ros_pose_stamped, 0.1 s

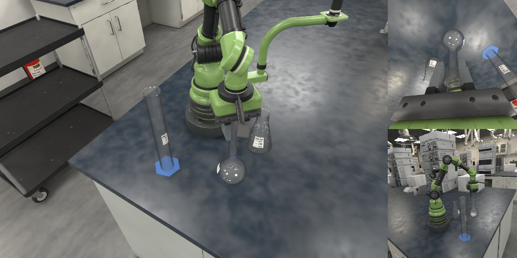R 291 -15 1028, 0 1 -100, 0 -100 -1, 25. Camera 695 -164 1446, -71 10 -69, 20 98 -7
pose: {position: {x: 0.2909, y: -0.0154, z: 1.0277}, orientation: {x: -1.000, y: 0.001, z: -0.002, w: 0.006}}
gripper: {position: 0.0247}

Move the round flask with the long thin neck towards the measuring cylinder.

pose: {position: {x: 0.2777, y: -0.0675, z: 1.0056}, orientation: {x: -1.000, y: 0.000, z: -0.001, w: 0.001}}
gripper: {position: 0.0003}
